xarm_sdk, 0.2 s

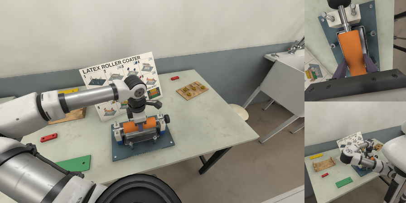R 578 -51 98, 0 0 -100, -100 1 0, 47. Base. Head -15 45. Camera 249 -22 580, 68 -19 -71, -27 -96 0
arm.set_servo_cartesian([578.5, -51.1, 97.8, 179.9, -0.1, -90.5])
arm.set_gripper_position(364)
base.move(0.0, 0.0, 0.0)
head.move(-15.4, 45.2)

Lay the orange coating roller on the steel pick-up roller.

arm.set_servo_cartesian([578.6, -51.0, 97.8, 179.9, -0.2, -90.5])
arm.set_gripper_position(480)
